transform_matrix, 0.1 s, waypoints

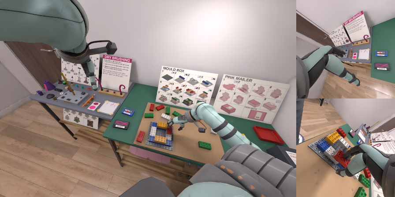R 296 -375 71, 0 0 -100, 69 72 0, 41, tips 13 12 104, 18 66 105, 4 66 105. L 475 -44 398, 0 0 -100, -100 0 0, 81, tips 13 10 103, 18 -89 104, 3 -90 105. Base. Camera 121 -48 595, 61 -41 -67, -52 -85 5
right matrix: -0.724 0.690 0.000 0.296 0.690 0.724 0.001 -0.375 0.001 0.001 -1.000 0.071; gripper: 0.041; thumb: 0.013 0.012 0.104; index: 0.018 0.066 0.105; middle: 0.004 0.066 0.105
left matrix: 0.000 -1.000 0.000 0.475 -1.000 0.000 0.002 -0.044 -0.002 0.000 -1.000 0.398; gripper: 0.081; thumb: 0.013 0.010 0.103; index: 0.018 -0.089 0.104; middle: 0.003 -0.090 0.105
base: 0.000 0.000 0.000

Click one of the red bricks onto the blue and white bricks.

right matrix: -0.724 0.690 -0.002 0.296 0.690 0.724 -0.001 -0.374 0.001 -0.002 -1.000 0.056; gripper: 0.042; middle: 0.004 0.067 0.106
left matrix: 0.000 -1.000 -0.001 0.475 -1.000 0.000 0.001 -0.043 -0.001 0.001 -1.000 0.398
